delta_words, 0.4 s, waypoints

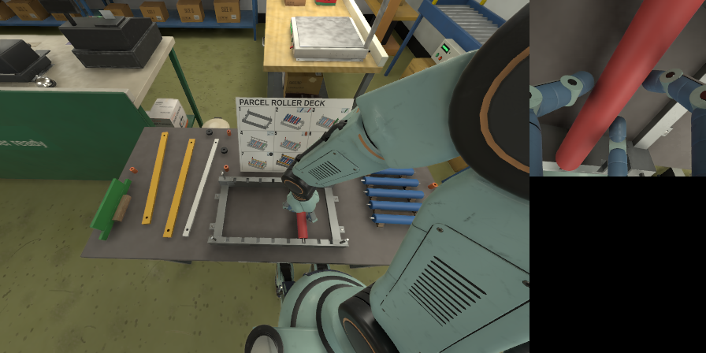R 136 599 212, 20 98 2, 98 -20 -2, 50, tips 0 -32 147, 29 16 147, -29 16 146. Base. Head 1 60. Camera 645, 0 87 50, 100 0 0

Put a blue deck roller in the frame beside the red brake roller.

R right 30 up 52 away 16 ccw 7 open 2t500499500i500501500m500500500 B500500500 E499500
